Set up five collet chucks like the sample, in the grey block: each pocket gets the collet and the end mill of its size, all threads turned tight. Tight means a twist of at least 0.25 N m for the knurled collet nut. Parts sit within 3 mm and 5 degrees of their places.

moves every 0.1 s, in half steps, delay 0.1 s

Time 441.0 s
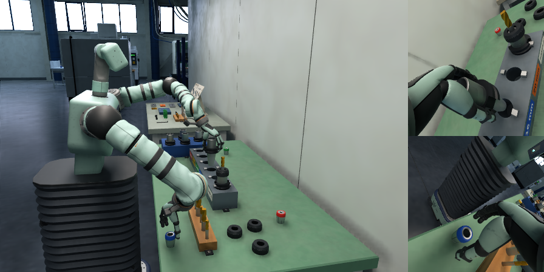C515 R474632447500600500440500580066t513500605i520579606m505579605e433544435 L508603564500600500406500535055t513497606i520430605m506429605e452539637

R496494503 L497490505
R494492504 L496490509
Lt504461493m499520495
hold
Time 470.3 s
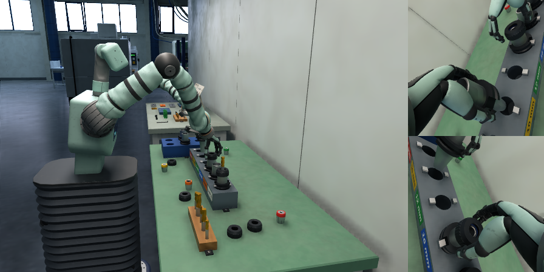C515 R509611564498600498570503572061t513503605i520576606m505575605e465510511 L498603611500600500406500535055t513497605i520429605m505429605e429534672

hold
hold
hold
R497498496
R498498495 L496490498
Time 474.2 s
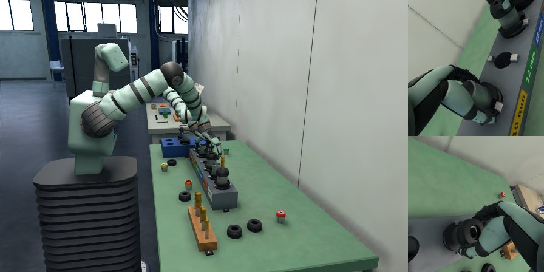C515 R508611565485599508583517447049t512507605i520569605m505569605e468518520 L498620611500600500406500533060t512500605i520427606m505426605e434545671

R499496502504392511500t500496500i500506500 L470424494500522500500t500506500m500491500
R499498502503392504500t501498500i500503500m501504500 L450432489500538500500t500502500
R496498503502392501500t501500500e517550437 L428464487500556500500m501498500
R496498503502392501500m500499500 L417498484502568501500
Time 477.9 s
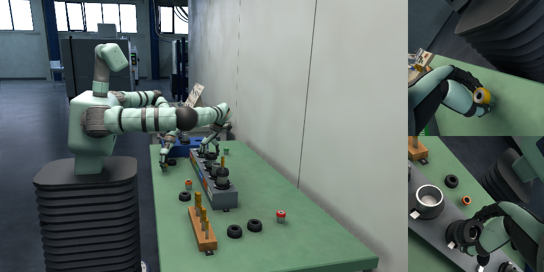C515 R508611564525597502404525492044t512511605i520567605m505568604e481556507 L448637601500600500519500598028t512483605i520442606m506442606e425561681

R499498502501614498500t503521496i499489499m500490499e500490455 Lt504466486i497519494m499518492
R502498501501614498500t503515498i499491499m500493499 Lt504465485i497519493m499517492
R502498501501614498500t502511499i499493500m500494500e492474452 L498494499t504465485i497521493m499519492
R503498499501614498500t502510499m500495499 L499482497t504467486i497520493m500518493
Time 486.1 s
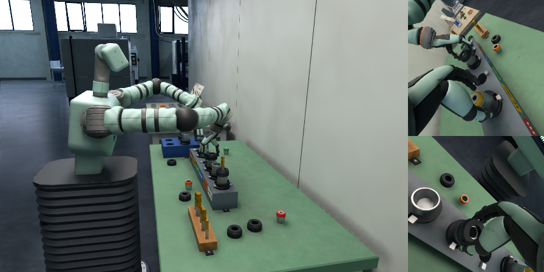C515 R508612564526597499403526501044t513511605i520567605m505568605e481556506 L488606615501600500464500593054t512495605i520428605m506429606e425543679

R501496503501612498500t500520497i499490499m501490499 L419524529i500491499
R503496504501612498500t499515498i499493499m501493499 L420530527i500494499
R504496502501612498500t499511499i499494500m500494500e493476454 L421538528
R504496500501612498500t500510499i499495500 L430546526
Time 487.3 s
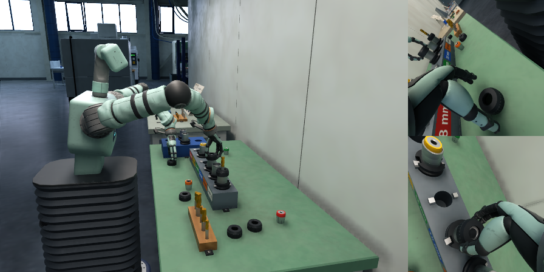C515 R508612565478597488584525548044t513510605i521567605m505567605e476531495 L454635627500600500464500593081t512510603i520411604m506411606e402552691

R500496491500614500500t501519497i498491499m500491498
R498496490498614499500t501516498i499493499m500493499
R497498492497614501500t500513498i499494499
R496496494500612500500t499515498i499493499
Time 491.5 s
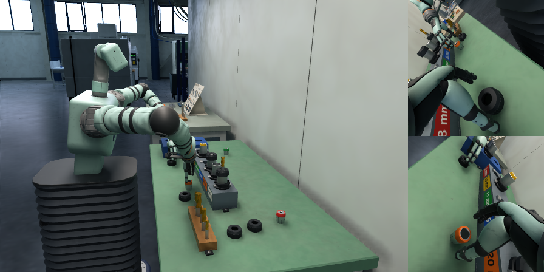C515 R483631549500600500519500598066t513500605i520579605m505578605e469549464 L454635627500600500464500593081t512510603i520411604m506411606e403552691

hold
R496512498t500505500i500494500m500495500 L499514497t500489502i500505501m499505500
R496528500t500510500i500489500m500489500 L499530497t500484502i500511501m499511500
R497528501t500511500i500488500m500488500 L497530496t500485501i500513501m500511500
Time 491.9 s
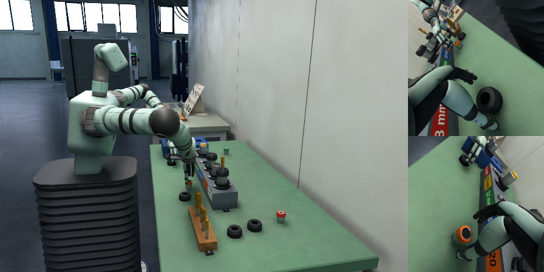C515 R482633549500600500519500598060t513503605i520575605m505576605e469550464 L454638627500600500464500593079t512505604i520415605m505414606e403553691

R498520499t500510500i500488500m500488500 L498522499t500489500i500511500m500511500e513510497
R498508499t500510500i500488500m500488500 L498510499t500491500i500510500m500511500
R496500500t499510500i500490500m500492500 L496500498i500510500m500512500
Rt499509500i500495500m500494500 Lt500498500i500498500m500500499
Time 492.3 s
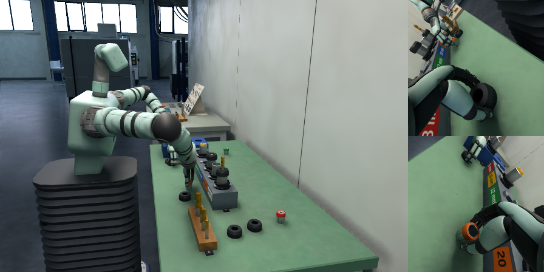C515 R483637549500600500519500598032t513515605i520560605m505560606e470555465 L454642627500600500464500593050t512491605i520430606m505428606e406555690

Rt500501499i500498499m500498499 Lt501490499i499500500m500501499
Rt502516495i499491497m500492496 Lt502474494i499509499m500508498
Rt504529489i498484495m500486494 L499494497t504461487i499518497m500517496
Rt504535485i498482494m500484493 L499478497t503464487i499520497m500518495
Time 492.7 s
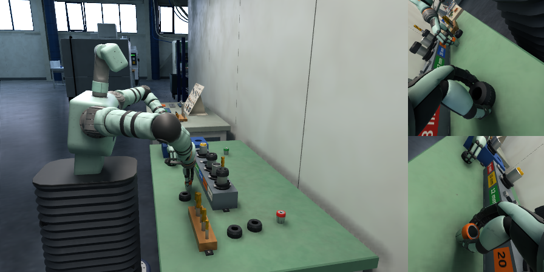C515 R482637549500600500519500598025t513519604i520558605m505557604e470555465 L454642627500600500464500593043t513485604i520429606m505430605e405555690

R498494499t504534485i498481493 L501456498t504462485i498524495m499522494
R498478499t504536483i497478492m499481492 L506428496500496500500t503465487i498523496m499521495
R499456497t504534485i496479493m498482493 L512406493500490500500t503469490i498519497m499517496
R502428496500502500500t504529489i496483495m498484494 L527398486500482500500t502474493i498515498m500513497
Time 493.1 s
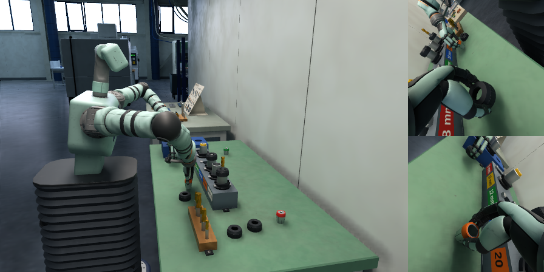C515 R483634549500600500519500598024t512520604i521557605m506556605e470553464 L456631627500600500461500592042t513485605i521431606m505431605e403551691

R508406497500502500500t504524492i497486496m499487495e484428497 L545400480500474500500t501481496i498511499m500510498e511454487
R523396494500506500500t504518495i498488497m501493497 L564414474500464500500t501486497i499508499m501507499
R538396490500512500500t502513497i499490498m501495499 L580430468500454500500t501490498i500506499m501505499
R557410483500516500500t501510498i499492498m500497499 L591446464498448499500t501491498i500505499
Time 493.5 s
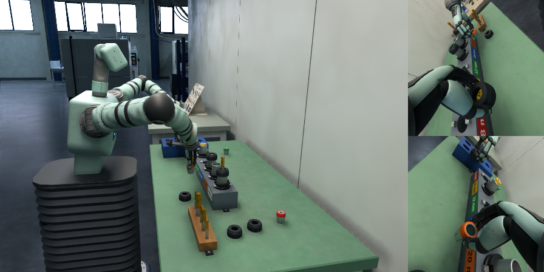C515 R487614548500600500523500597023t514520604i520558606m505554605e466540462 L467611622500600501441499581043t513487605i520430605m505431605e404540688

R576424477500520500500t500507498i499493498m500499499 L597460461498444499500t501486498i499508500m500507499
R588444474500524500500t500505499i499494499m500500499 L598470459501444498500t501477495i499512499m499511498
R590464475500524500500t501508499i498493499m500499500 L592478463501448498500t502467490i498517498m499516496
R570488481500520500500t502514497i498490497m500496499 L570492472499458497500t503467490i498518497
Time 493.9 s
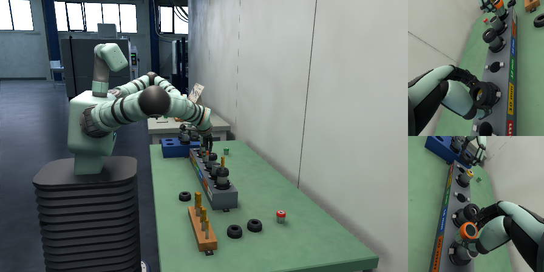C515 R504600543500600500538500592025t513518604i521558606m505555604e462534460 L489603614499600500413499550043t513486604i520431605m505431605e420535679

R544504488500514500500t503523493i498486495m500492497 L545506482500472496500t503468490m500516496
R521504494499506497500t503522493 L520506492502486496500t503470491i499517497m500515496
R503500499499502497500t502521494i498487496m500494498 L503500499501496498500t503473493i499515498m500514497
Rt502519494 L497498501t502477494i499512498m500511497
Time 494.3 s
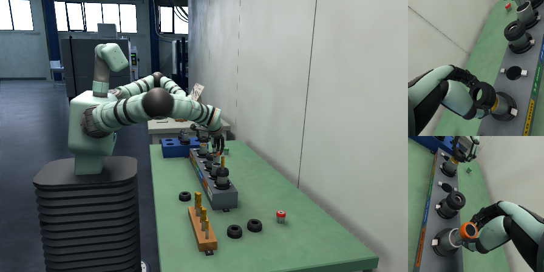C515 R514601541500600500546500589023t513520604i521557605m505554605e464535462 L498604610500600500406500533042t512486604i520431605m505431605e430535672

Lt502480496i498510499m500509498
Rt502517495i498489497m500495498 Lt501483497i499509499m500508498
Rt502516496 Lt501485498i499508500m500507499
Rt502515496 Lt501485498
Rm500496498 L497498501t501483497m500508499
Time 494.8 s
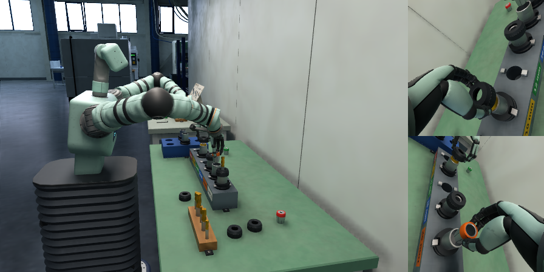C515 R513601541500600500546500589024t513520604i521557605m505554605e464535462 L498604611500600500406500533043t512487605i520431605m505431605e430535672

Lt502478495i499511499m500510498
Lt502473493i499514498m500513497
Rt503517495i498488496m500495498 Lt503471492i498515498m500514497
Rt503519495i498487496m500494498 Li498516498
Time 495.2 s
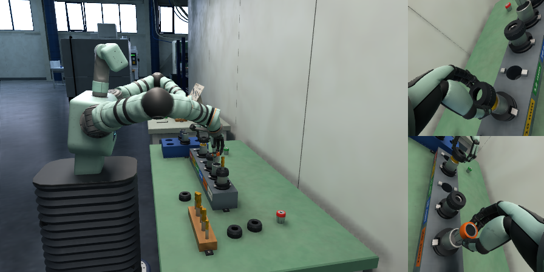C515 R513601541500600500546500589024t513520604i521557605m505554605e464535462 L498604611500600500406500534043t512486605i520431606m505431605e430535672

R498500499 L496500500t502473493i498515498
R501508498t503521494i497486496m500493498 L494508504t502474493i499514498m500513497
R503516499t503520494 L496516505t502476494i499513498m500512497e504508500
R500522500m500494498 L496522503t502478495i499512499m500511498e510508498
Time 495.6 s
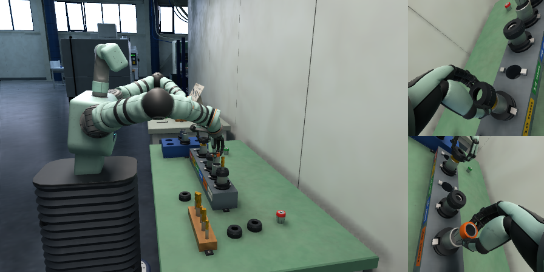C515 R514602541500600500546500589023t513520604i521557605m505554605e464536462 L498605611500600500406500534043t513486605i520431606m505431605e430536672

R498524499t502518495e510506512 L497520501t502480496i499511499m500510498
R497522501e509508509 L497512501t501481496i499510499m500509498
R497518501t502517495i498487496m500495498e508512506 L497508501500506500500t501482496
R498514499m500496498e506510505 L498506499500520500500i499509499m500508498
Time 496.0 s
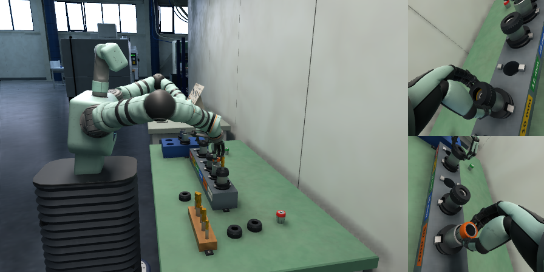C515 R514608541500600500546500589024t514519604i520558605m505554605e466538463 L498610611500600500406500534043t513487605i520431606m505431605e431537672

R498506499t502516496i498488497 L497500501500538500500t501480496i499510499m500509498
Rt501516496 L497500501500556500500t502474494i499512499m500511498
Ri499487496 L498502499500572500500t502472493i499514498m500513497e499548515
L499502502500584500500t502471492
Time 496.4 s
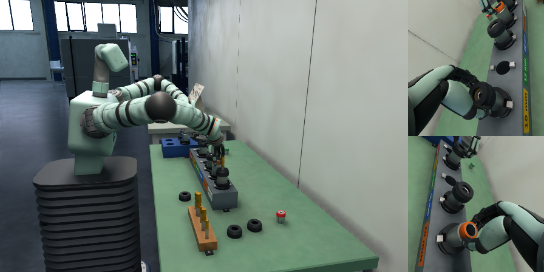C515 R514610541500600500546500589024t514520604i520558606m505554605e466539463 L498610611500600501418500558043t513487604i520431605m505432605e430539673

L497500501499596502500t502472493
L498500499499604502500t502473493m500512497
Rt502518495i497487496m500495498 L496500498497606501500t502475494i498513498
L496500498498606499500t501477495m501511498e557556439
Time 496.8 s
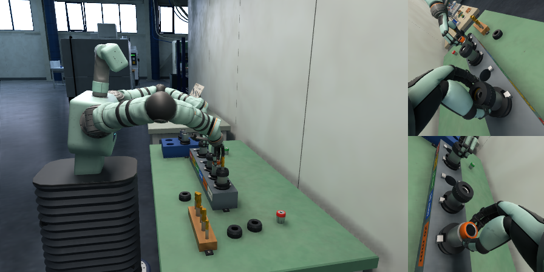C515 R514610541500600500546500589024t513520604i521557605m505554605e466539463 L498610612500600501476499597042t513486604i520431605m505432605e434554673

L496500498500608500500t502478495i499512499m501510498e561556421
Rt502519494i498486496m500494498 L496500500502608501500t502479495i499511499e559544407
L496500500500590500500t502479496
L496500500500550500500i499511499
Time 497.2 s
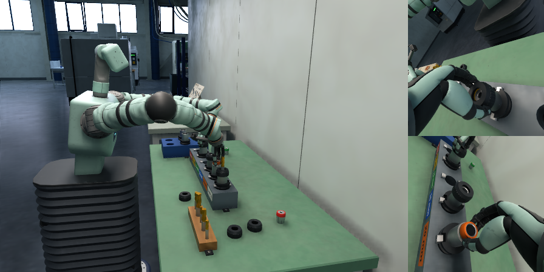C515 R514610541500600500546500589024t513520604i520557605m505554605e466538463 L498610611500600500553500585043t511486604i520431605m505431605e446564658

Rt502519495 Lt503478495i499512499m500511498
hold
Rt502517495m500495498 L495500502t503476495
Rt501510498i498492498m500497499 Lt502485498i500507500m500506499
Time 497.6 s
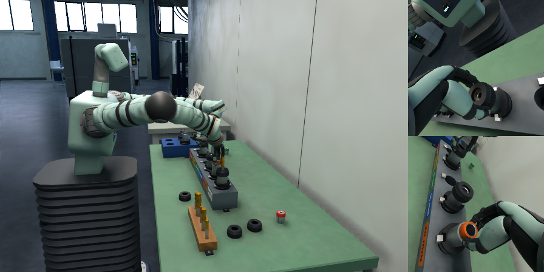C515 R514610541500600500546500589023t513520604i521558605m505554605e466538463 L498610611500600499570500571043t512487604i520431605m505432605e449564652

Rt500502500i500499500m500499500 L496500498500496500500t500498500i500501500m500501500
R497494501t500499500i500501500m500501500 L495500496504482497500t500501500i500499500m500499500
R497492501t500499500i500501500m500502500 L495500497510456494500t500501500i500498500m500498500
R497482501t500498500i500502500m500502500 L495498497515430492500t500501500i500497500m500497500
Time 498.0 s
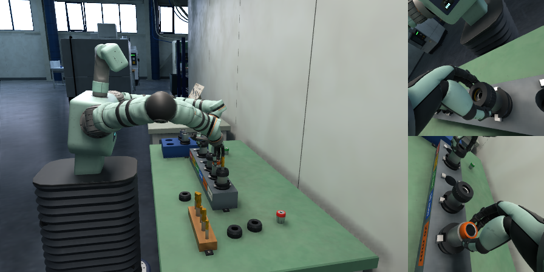C515 R514610541500600500546500589026t513518605i521559606m505555605e466538463 L498611611501600501566499575046t511490605i520431606m505431605e448565653

R496462500t500498500i500502500m500503500 L495496496522408491500t501501500i500497500m500497500
R498444486500508500500t500494500i500507500m500509500 L497496496524394492500t501508500i500493500m500493500
R504436455500524500500t500489500i499511500m500514500 L500496496521390497500t502508500i500495500m500495501
R508448426500540500500t500485500i499515500m500517500 L502496496515390501500t502506500i500498500
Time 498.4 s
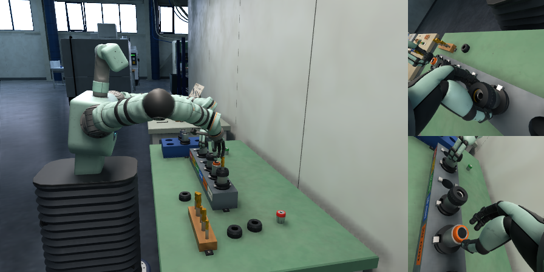C515 R514603539500600500548500588033t513516604i521562606m505559605e464535461 L498611611500598519506481598054t511493605i520426606m505427605e441562665

R512482403500550500500t500483500i499516499m500518500 L503496499508388502500t501501500
R514516393500556500500t500482499i500514500m500518500 L501496503503388499500m500501500
R516536394498556499500i500510499m500514500 L503496504499390497500
R516544394497556501500i500507499e473508473 L500496504498390499500t500499500
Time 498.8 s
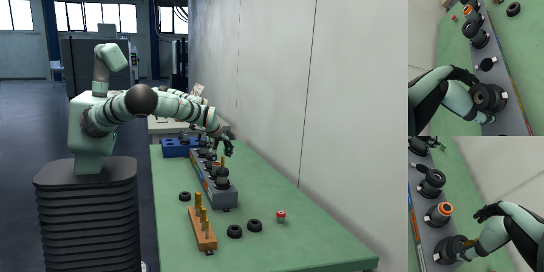C515 R517598520500600501576499565073t513496605i520582606m505581605e453532451 L498611611481596519431473567061t513498605i520424606m505424606e438552668

R514546395499556502500 L499496506498390499500
R514546395498556499500 L498496504498390499500
R514548395498556499500 L498496504500388500500
R515550396498556499500 L496496505500388500500
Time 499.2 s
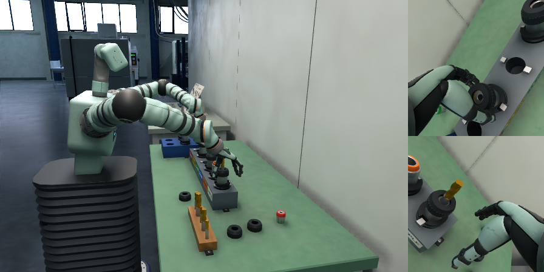C515 R521609496500600501596500527081t513490603i520587605m505589605e447535445 L498611611474597498404474493060t513497605i520424606m505425606e439543665

R514552398498554499500 L496498505500388500500
R514558404498550499500 L496496505502406501500
R511566414498546499500e522522509 L496496503503450499500
R509566431498538499500e531522515
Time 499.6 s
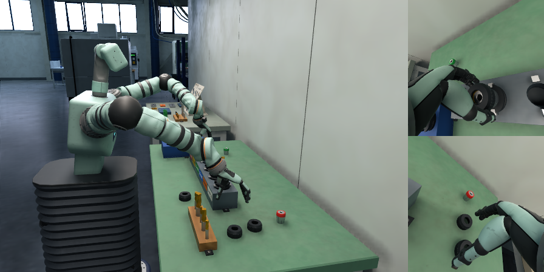C515 R525621474500600501599500487081t513490603i520588605m505589605e446540443 L498611611484597480438474426060t513497605i520424606m505425606e444535655

R504556460498522499500
R499542484498510499500
R497520496498504499500
hold
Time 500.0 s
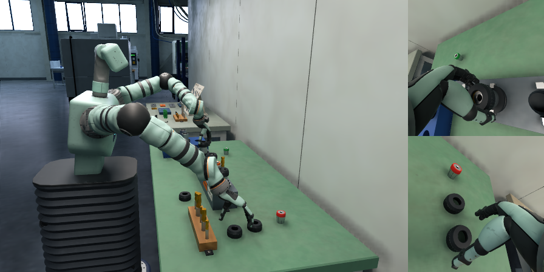C515 R526634463500600501595500468081t513490603i520588605m505589605e450544445 L499611611485597479443475422060t513497605i520424606m505425606e444535654

hold
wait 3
L496496503
hold
hold
